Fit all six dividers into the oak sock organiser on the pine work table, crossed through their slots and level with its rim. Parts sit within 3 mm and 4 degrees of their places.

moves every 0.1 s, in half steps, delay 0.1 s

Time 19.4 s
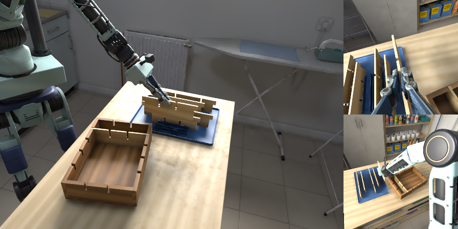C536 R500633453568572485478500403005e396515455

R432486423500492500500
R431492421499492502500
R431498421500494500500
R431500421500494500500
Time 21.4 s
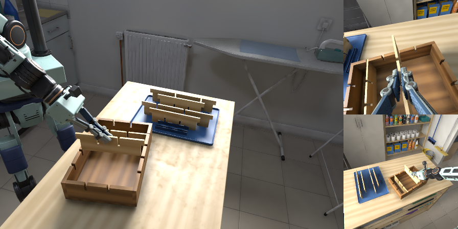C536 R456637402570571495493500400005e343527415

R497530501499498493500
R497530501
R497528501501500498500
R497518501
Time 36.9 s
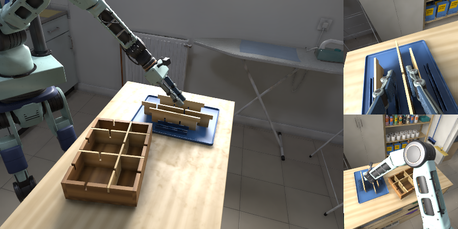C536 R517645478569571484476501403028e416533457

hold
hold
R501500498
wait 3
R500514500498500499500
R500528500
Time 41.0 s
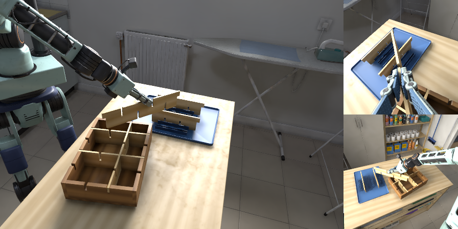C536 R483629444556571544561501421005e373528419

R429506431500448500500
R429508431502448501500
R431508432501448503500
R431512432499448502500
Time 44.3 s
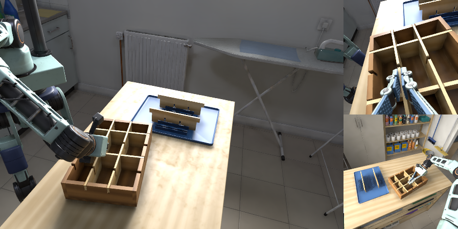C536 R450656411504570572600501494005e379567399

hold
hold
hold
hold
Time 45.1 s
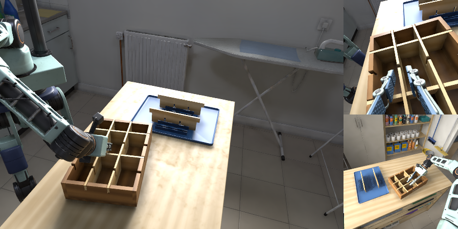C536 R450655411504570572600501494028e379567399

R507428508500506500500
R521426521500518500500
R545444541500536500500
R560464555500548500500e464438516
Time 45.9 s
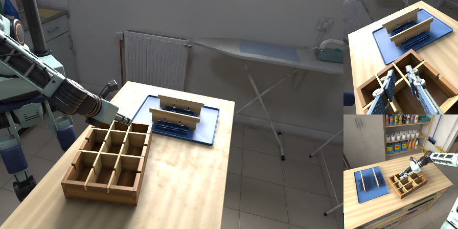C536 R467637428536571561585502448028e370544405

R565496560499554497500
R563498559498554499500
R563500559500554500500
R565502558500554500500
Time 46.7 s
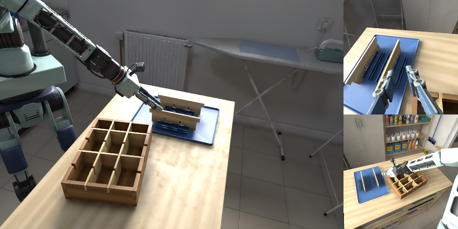C536 R495637454568571517523501403028e382528423

R563514559500554500500e599494594
R556518554498548499500
R546526544498540499500
R532530531500528500500
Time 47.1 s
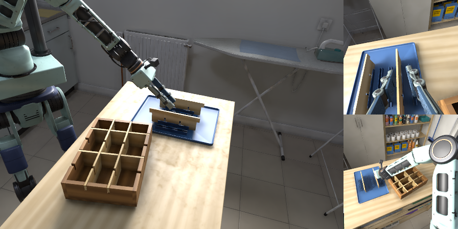C536 R507640465570571491486501401028e402527440

R518528518500516500500
R507518508
hold
hold
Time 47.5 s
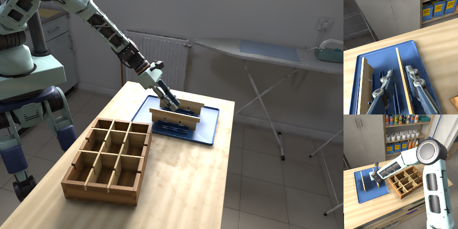C536 R511646469568571483475501403028e411533446

hold
R500512500
R502528501
R502542501
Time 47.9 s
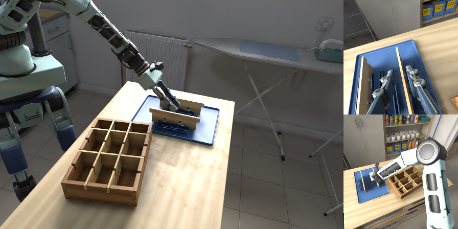C536 R511647469568571484476501403028e412534445

R500548500
R500542500
R500528500
R500512500
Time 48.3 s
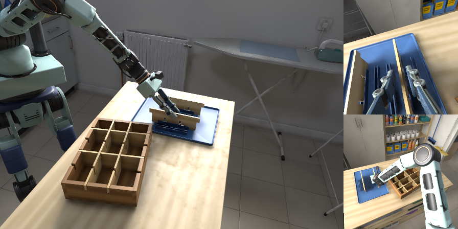C536 R511656469568571484476501403028e416541443

hold
hold
R500500500499500502472
hold
hold
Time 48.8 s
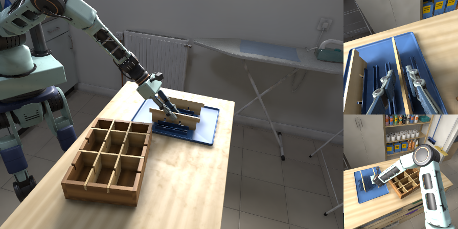C536 R511657469568571483476501403027e417542443

hold
hold
hold
R500498500
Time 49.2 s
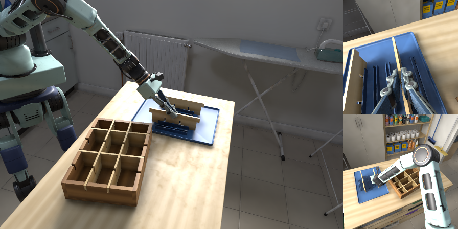C536 R511657469568571483476500403005e417542443

R500484500
R499466502
R499440502
R496418498
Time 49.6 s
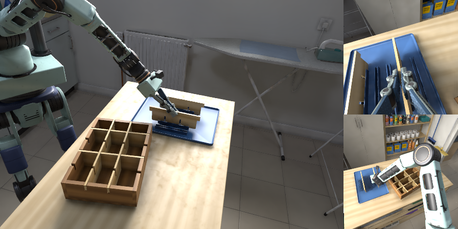C536 R511654469568571483476501403005e416539444

R485408486500498500500
R470412470
R450434447500496500500
R433458432500494500500
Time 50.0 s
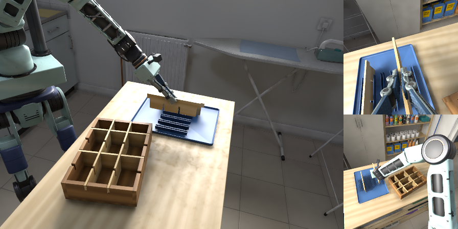C536 R507635466568571484477501403005e404524447

R423478424500492500500
R420488417500492500500
R420496417500492500500
R421500420500492500500
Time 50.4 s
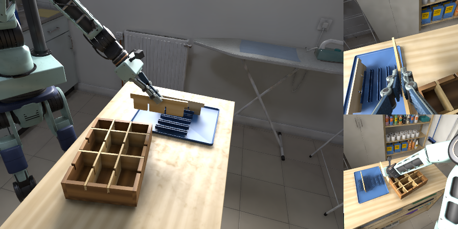C536 R492629450569571488482501402005e385515442

R421504420499492502500
R418506421501492503500
R420510422502492501500
R427514425501494498500
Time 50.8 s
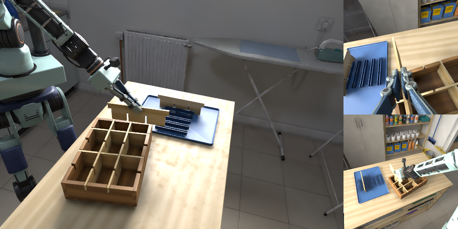C536 R475629433569571492488500401005e366515431

R437522437500494500500
R451526450500496500500
R470526470500498500500
R487522485
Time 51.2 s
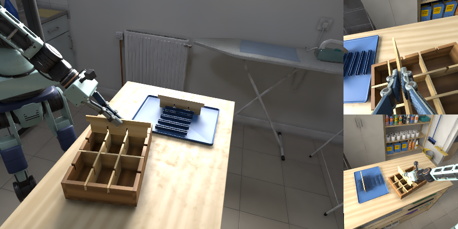C536 R461633419570571496493501400005e349521420

R495514496499500502500
hold
hold
hold
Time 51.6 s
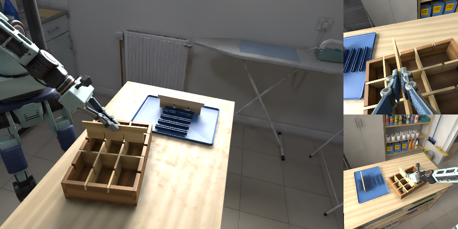C536 R459636417570571496493501400005e348524418

R501506498499500497500
R501512498498500495500
R498522499497500492500
R496528500499500493500
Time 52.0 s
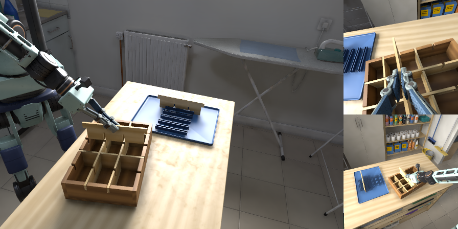C536 R459637417571570495493500400005e347526415

R497530501501500494500
R498528499
R496520500
R496512500500500504500
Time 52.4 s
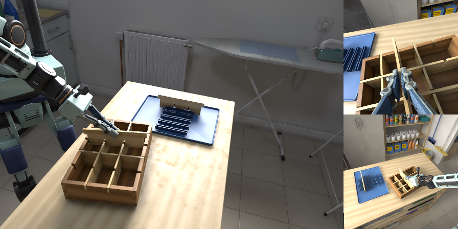C536 R459644417574567495493500400005e344536408

R500512500501500507500
R506518501500500509500
R504528500499500506500
R503538499
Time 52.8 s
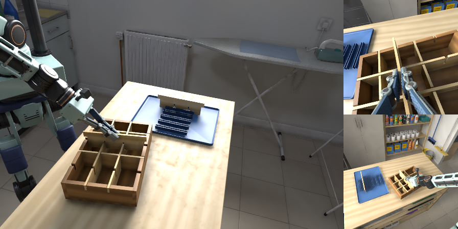C536 R459647417572570496493500400005e348535408

R503542499
R500538500
R500522500499500502500
R500508500
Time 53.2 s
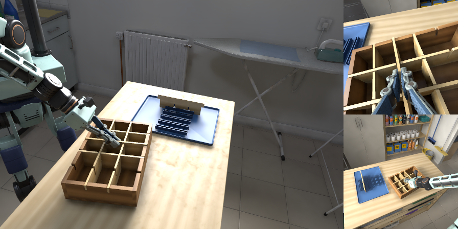C536 R459655417571570495493500400005e351543403

hold
hold
R500504500502500501522
hold
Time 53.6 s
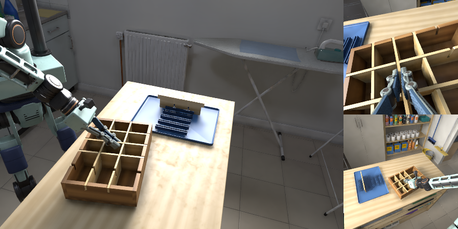C536 R459656417571570495493500400005e351543403

hold
hold
hold
hold
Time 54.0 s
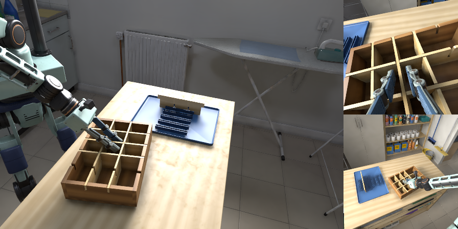C536 R459656417571571496493500400028e351543403

R500490500
R500474500
R502452505499496502500
R507428512500488504500
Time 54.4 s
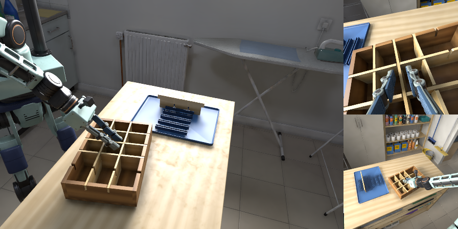C536 R459652417571571496494500400028e351541405

R519430525499476506500
R532452540500460509500
R538472549498448513500
R541482553498444514500
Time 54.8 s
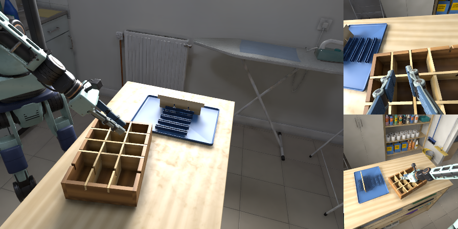C536 R464640423565575511516500401028e354526416

R541488557495442515500e571496518
R541492557493442514500e574508513
R541494557491440514500e579514511
R544494561490438513500e585522512
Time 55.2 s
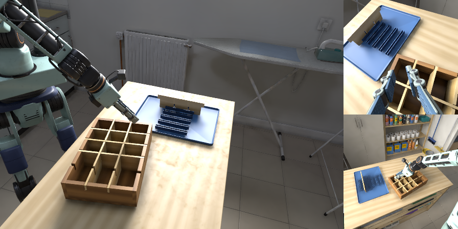C536 R474637437544583534561500421028e374525421

R547496564488434512500
R548496567486432511500
R551498571484428510500
R552500571481424507500
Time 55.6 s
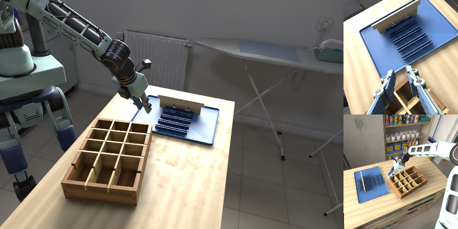C536 R483636450520589541590500456028e389530424

R556500573480422504500
R559500577478420500500e604556565
R558502579477418498500e596556577
R559504577478418494500e587554586
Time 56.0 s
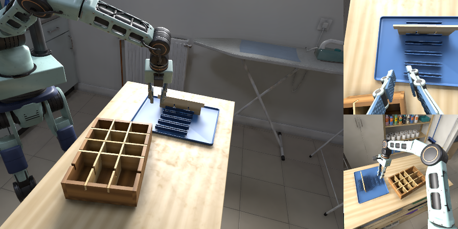C536 R495637466495595531599500515028e412542436

R560504575480420491500e574550591
R558508574481422489500
R556510573483424485500
R557512571486424482500
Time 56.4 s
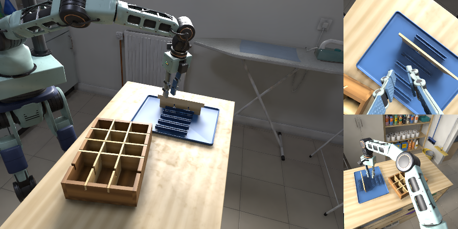C536 R507638482488599511573501568028e429554456

R553516565489430481500
R546522553492440485500
R536524537494458488500
R523524522497476492500
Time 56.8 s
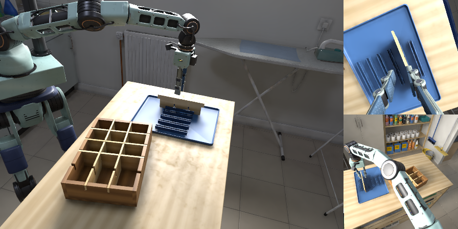C536 R517642495496600500532501595028e435561472

R509518509501488494500
hold
hold
R502500501
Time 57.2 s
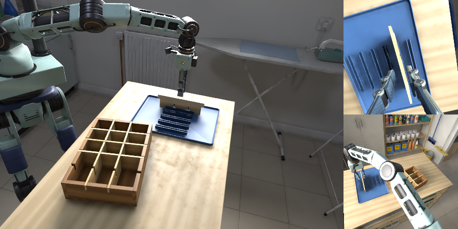C536 R519645497499600500524501597028e436563474

hold
hold
R504510500
R509522500498502499500
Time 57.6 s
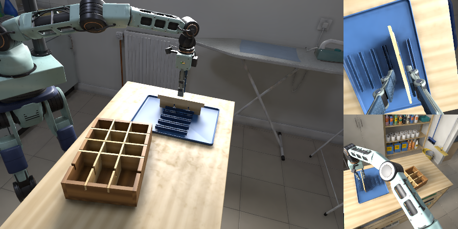C536 R520645497499600500524500597028e436563474

R507538499
R504546500
R503538499501500498500
R500526500
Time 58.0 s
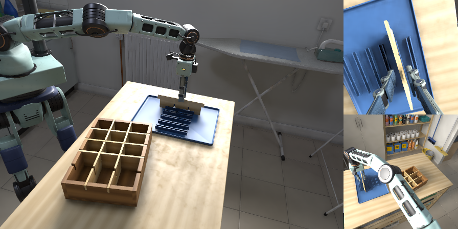C536 R521654497499600499525501597028e437568475

R500512500
R500504500
hold
hold
R496500500
